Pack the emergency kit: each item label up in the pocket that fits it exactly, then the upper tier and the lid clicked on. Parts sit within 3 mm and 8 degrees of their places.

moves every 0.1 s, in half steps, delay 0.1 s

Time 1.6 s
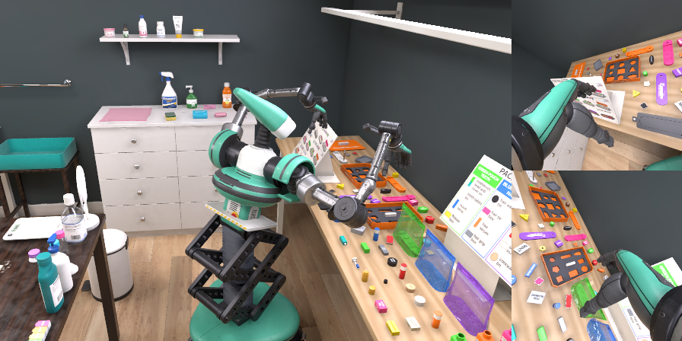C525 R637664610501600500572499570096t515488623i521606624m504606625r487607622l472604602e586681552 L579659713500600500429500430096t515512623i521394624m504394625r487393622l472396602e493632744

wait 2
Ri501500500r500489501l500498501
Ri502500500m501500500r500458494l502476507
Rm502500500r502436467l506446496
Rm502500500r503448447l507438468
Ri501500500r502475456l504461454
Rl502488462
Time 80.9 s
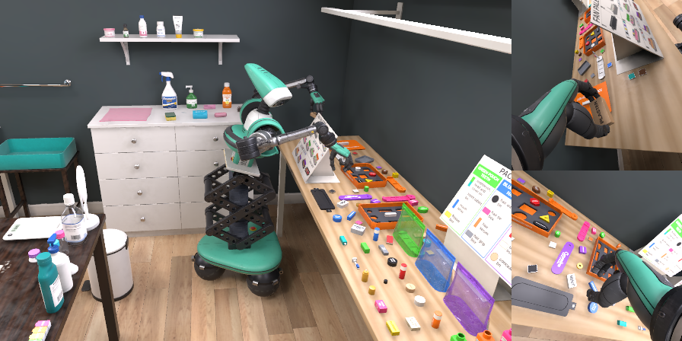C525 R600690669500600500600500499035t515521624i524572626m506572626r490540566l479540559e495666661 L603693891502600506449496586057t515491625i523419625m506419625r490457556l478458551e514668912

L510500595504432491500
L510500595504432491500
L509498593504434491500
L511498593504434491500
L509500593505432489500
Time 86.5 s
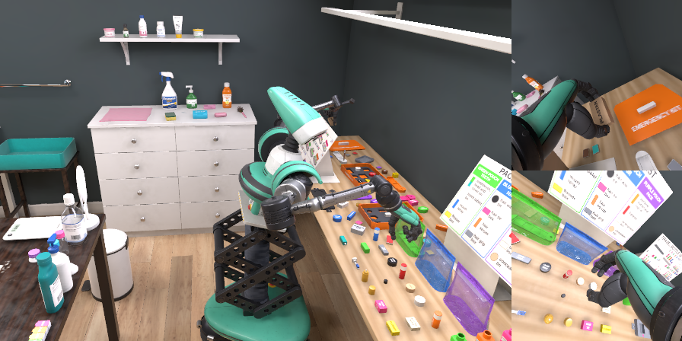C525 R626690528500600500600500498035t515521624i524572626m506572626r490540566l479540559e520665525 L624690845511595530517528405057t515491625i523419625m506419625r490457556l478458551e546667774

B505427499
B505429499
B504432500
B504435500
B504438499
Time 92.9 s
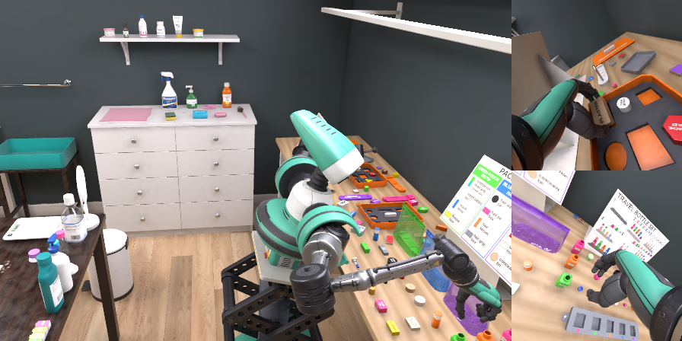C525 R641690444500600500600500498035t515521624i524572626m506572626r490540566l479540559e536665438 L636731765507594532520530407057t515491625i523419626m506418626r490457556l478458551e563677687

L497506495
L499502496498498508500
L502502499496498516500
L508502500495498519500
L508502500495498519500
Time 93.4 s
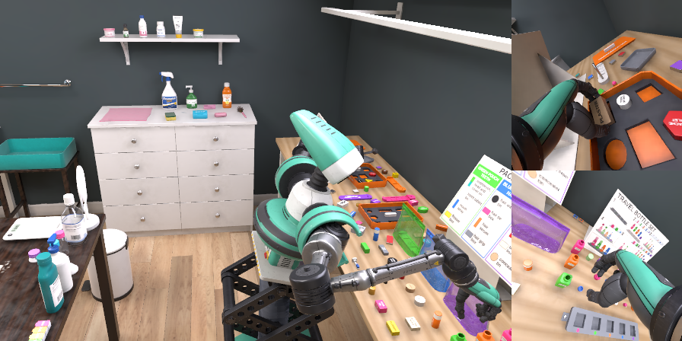C525 R641690444500600500600500498035t515521624i524572626m506572626r490540566l479540559e536665438 L636732765503595531519530407057t516491625i524419625m507418625r490457556l478458551e565677687

L506502501
L502502500501500506500
hold
hold
hold
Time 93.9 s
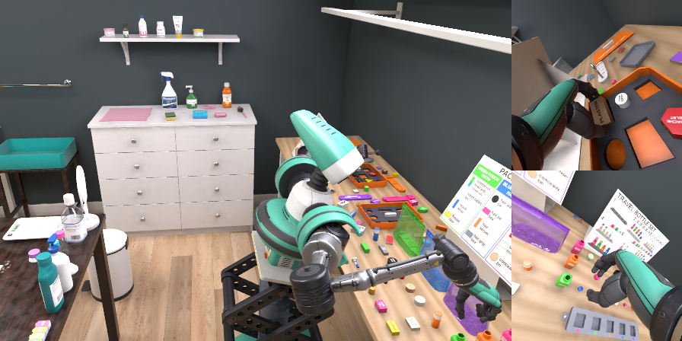C525 R641690444500600500600500498035t515521624i524572626m506572626r490540566l479540559e536665438 L636732765494595530517530406057t516490625i524418625m507418625r490457556l478458551e570677685

Lt500493500i499504500m500504500
Lt500501500i500501500m500501500
Li500499500m500499500
Lt500502500i500498500m500498500
L502504500t500503500i500498500m500498500
Lt500504500i500498500m500498500
Lt500506500i500497500m500497500
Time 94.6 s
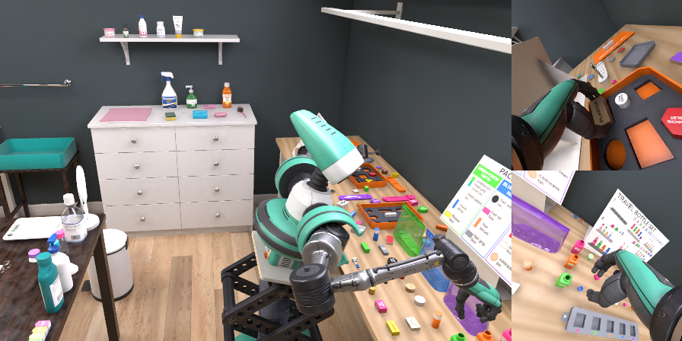C525 R641690444500600500600500498035t515521624i524572626m506572626r490540566l479540559e536665438 L637732765494595530517530406061t515491625i524415626m507415626r490457556l478458551e570677685

Li500498500m500498500
L500504500t500507500
Lt501508500
L500492500t501509500
L500472500
L500448498500502500500t500504500i500499500m500499500r500501501l500500501e487480503
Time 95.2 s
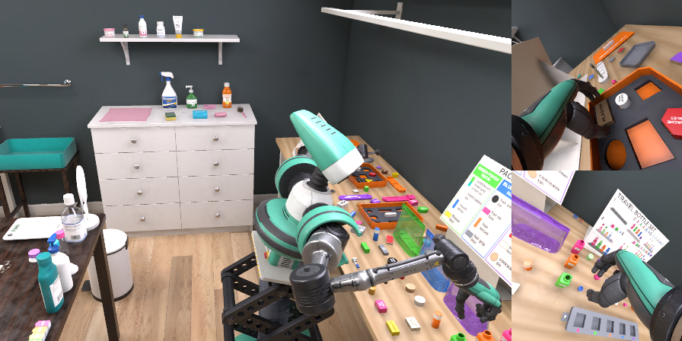C525 R641690444500600500600500498035t515521624i524572626m506572626r490540566l479540559e536665438 L636732765494595529517530406068t516496625i524413626m507413626r490457556l478458551e570677685

L500430490498508501500t499497500r500502504l500501504
L502432476495520505500t499495500r500501503l500501503
L506450458491536510500t499495500r500501506l501502505
L510472443489550512500l500500503
L512486431487560513500r500500503l500500503
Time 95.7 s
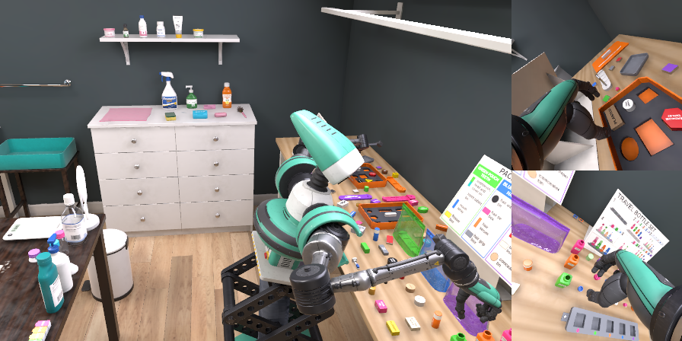C525 R641690444500600500600500498035t515521624i524572626m506572626r490540566l479540559e536665438 L637718760495596527503527404068t515496625i524412626m507412626r490459560l478460555e563673687

L514494425485566513500r500500502l500500502
L514498423485568513500r500500502
L514500423483568510500r500500502
L514500423484568508500r500500502l501500501
L514498423484568506500r500501501
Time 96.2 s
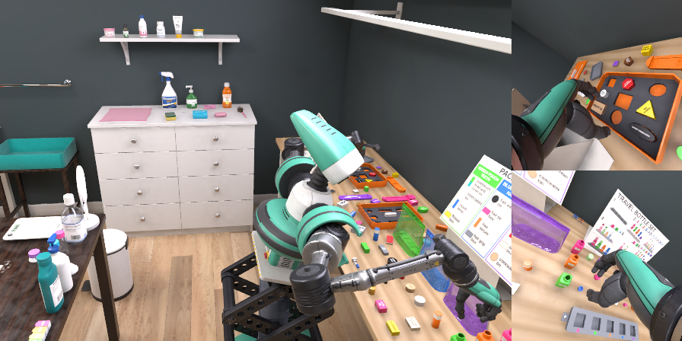C525 R641690444500600500600500498035t515521624i524572626m506572626r490540566l479540559e536665438 L641716741496598517449513415067t515495625i524412626m507412626r490459564l478460558e548677689

L514500423485570505500r500501501
L514500423485568503500l500501501
L515502428485564503500
L513506435487558501500
L511510445488550499500
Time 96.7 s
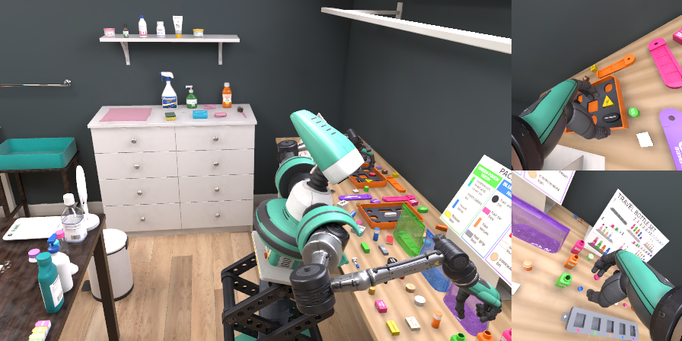C525 R641690444500600500600500498035t515521624i524572626m506572626r490540566l479540559e536665438 L645716722499600507410502457067t515495625i524412626m507412626r490460566l479461560e542680689

L508518459490538500500
L505528470492526500500
L504536482496516499500
L502534492
L500524498
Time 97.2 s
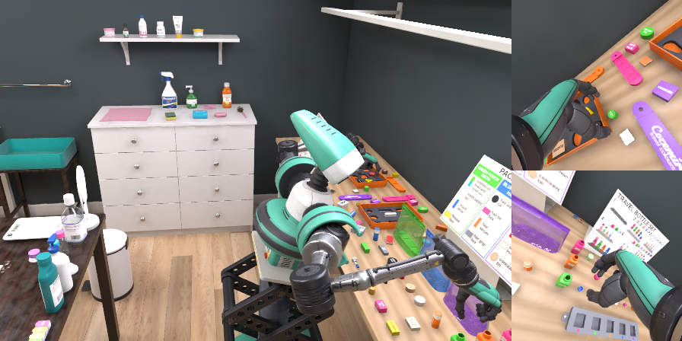C525 R641690444500600500600500498035t515521624i524572626m506572626r490540566l479540559e536665438 L647721712500600500401500486067t515495625i524412626m507412626r490460566l478461560e542680689

hold
hold
hold
L498506501t500497500i500505500m500506500
L498514500t500491500i500511500m500511500
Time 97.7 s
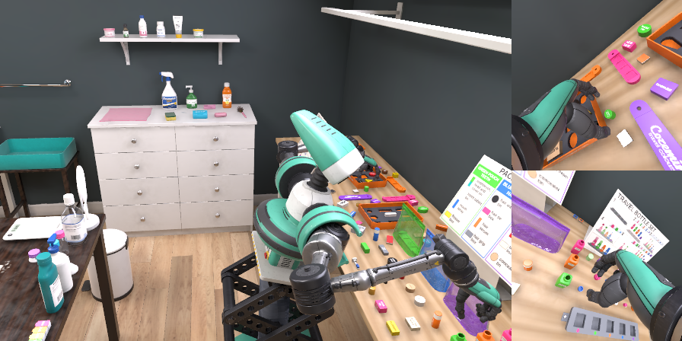C525 R641690444500600500600500498035t515521624i524572626m506572626r490540566l479540559e536665438 L647724711500600500401500487067t515495625i524412626m507412626r490460566l478461560e542680689

L498526500t500490500i500511500m500512500
L500530500t500490500i500512500m500512500
L500534500t500491500i500506500m500506500
L500532500t500500499i499501500m500501500
L498528500t500496499i499504499m499504499r500500499l500500499
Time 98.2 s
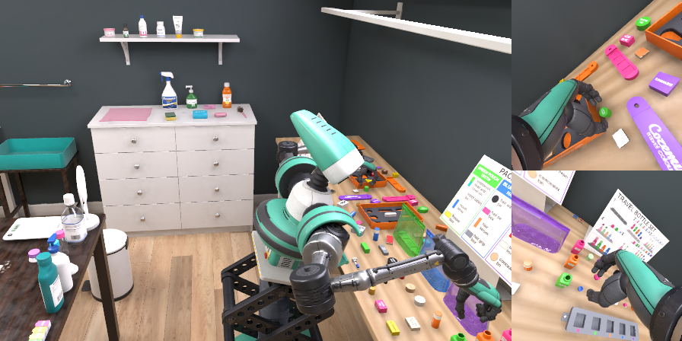C525 R641690444500600500600500498035t515521624i524572626m506572626r490540566l479540559e536665438 L647731711500600500401500487039t515481625i524427626m507428626r490460566l478461560e542681689

L500522500t500498500i500502500m500502500r500500501l501500500
L500516500t500498500i500502500m500502499r500499500
L500510500t500493499i500503500m500503499r500500499l500500499
L500504500t500499500i500501500m500500499r499500500l500499500
Lt500499500i500499500m500499500r500500501l500499500
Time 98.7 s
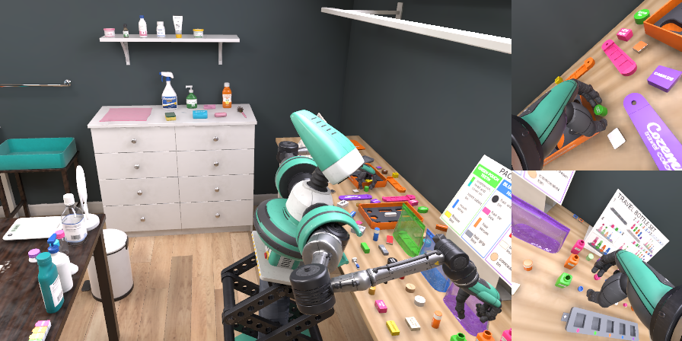C525 R641690444500600500600500498035t515521624i524572626m506572626r490540566l479540559e536665438 L647736711500600500401500487032t515477624i523430625m506431625r490460565l479461559e542681689

Li500498500r500500501l500500501
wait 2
Lt500495500i500506500m500505500
Lt500489500i500511500m500510500
Lt500488500i500512500m500511500
Lt500497500i500501500m500501500
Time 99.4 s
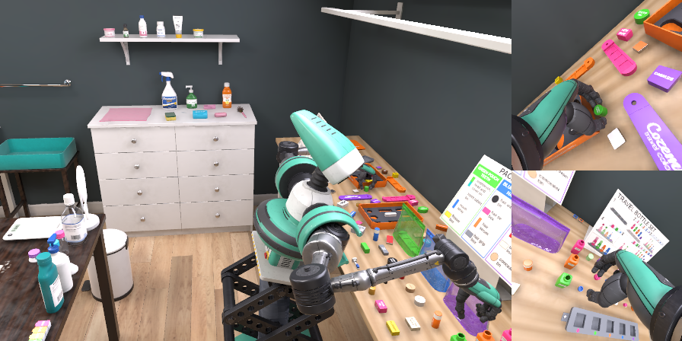C525 R641690444500600500600500498035t515521624i524572626m506572626r490540566l479540559e536665438 L647736711500600500401500487025t515474624i524434626m506433625r490460566l478461560e542681689

Lt500496498i500502499m500501499r500500499l501500499
Lt501490497i499504498m500503498r500500497l501500497
Lt501487496i499507498m499506498
Lr500500497l501500497
L498488500t501488497i499507498m499507498r500500497l501500497
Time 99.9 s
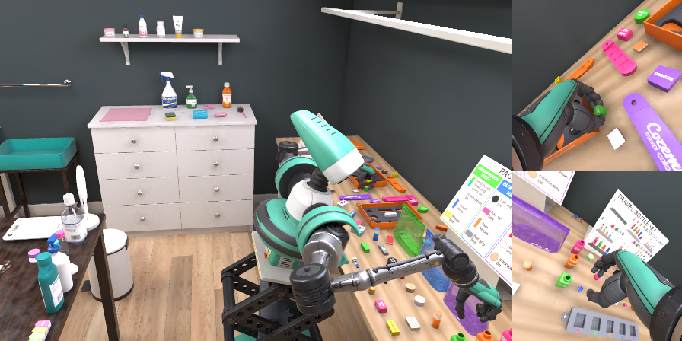C525 R641690444500600500600500498035t515521624i524572626m506572626r490540566l479540559e536665438 L647736711500600500401500487016t515468624i524438625m506437625r490460564l479461558e542681689

L498470500i499507498r500500497
L499446498r500500497l500500498
L499428494500502500500r500500497l500500498
L496424474500510502500
L491434444500520502500t501488496r500499497l500499498
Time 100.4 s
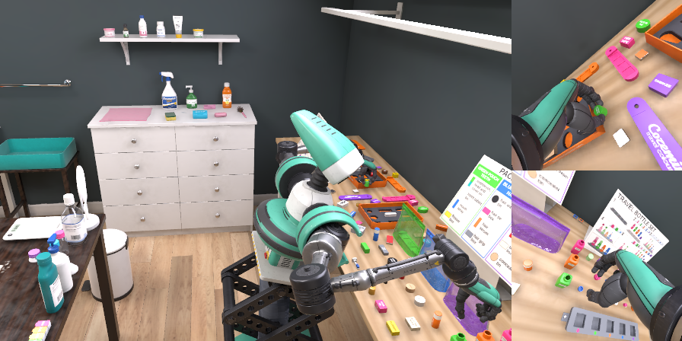C525 R641690444500600500600500498035t515521624i524572626m506572626r490540566l479540559e536665438 L647727711500600500401500487015t515468624i524438625m506438625r490460560l479461554e541680689

L484452412500532502500
L478472388500540502500
L477486373497546503500
L476496367497546503500r499499499l500499499e493508496
L478502369497546503500e500506498
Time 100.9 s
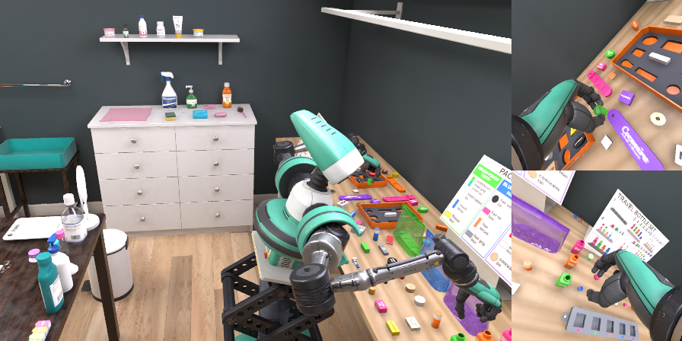C525 R641690444500600500600500498035t515521624i524572626m506572626r490540566l479540559e536665438 L643716689499600500401499514015t515468624i524438625m506438625r490459557l479460552e537681688

L478506377497544503500e502504499
L481508392497540503500r500498499l500499499
L483514408497532503500
L488524431498524501500
L494532457498514501500
